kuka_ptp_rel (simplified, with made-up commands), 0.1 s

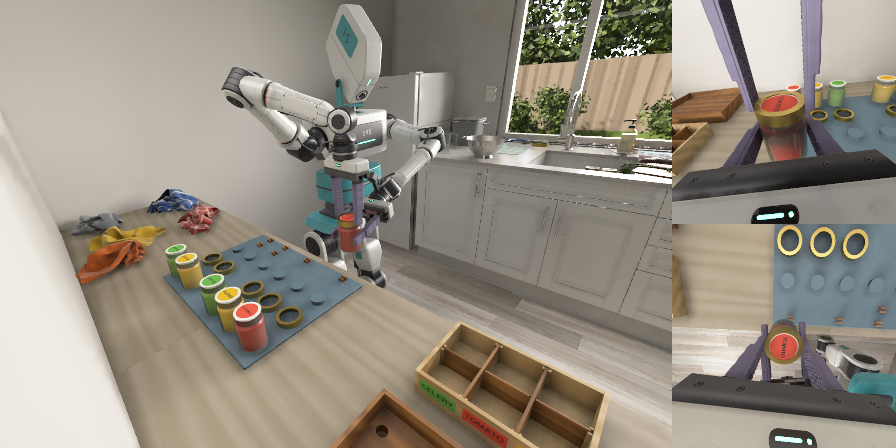R joints -13 132 11 113 -53 70 121, 379 -360 1081, 0 0 -100, -100 9 0, 67. L joints 87 -14 -113 78 -33 -12 -52, 382 -380 1026, 12 -96 -26, -99 -13 0, 69. Torso joints 404. Base. Camera 930 -918 1419, -67 62 -42, 70 71 -7

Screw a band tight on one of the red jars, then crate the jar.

R: PTP_REL {A1 0.47, A2 -0.12, A3 -0.20, A4 0.33, A5 -0.08, A6 0.05, A7 0.12}
R: GRIP(61.4)
L: PTP_REL {A1 0.33, A2 -0.08, A3 -0.20, A4 0.33, A5 0.28, A6 -0.38, A7 0.02}
L: GRIP(58.3)
SET_base({forward 18.3, left 0.0, turn_left 0.01})
